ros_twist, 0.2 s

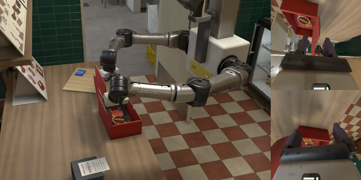R 567 -176 121, 1 -2 -100, -97 -24 -1, 94. L 691 185 230, -6 -50 -86, 99 -12 0, 46. Base. Camera 1130 1274 1022, -38 -77 -51, -90 44 2

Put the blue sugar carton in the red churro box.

right_twist: {linear: {x: 0.021, y: -0.241, z: -0.027}, angular: {x: -0.03, y: 0.01, z: 0.38}}
right_gripper: {position: 0.094}
left_twist: {linear: {x: 0.000, y: 0.000, z: 0.000}, angular: {x: 0.00, y: 0.00, z: 0.00}}
left_gripper: {position: 0.046}
cmd_vel: {linear: {x: 0.000, y: 0.000}, angular: {z: 0.00}}
